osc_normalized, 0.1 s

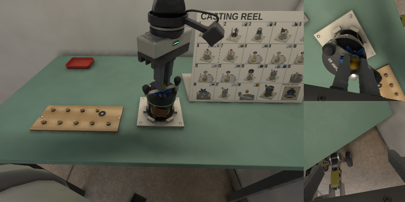R 400 -357 1075, 0 0 -100, 0 -100 0, 110. L 371 103 1002, 0 1 -100, -92 39 0, 16. Base. Head 22 45. Camera 115 30 1203, 65 26 -71, 37 -93 0

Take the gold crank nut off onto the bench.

[0.000, 0.000, 0.000, 0.000, 0.000, 0.000, -1.00, 0.000, 0.000, 0.000, -0.006, -0.003, 0.085, 1.00, 0.000, 0.000, 0.000, 0.000, 0.000]
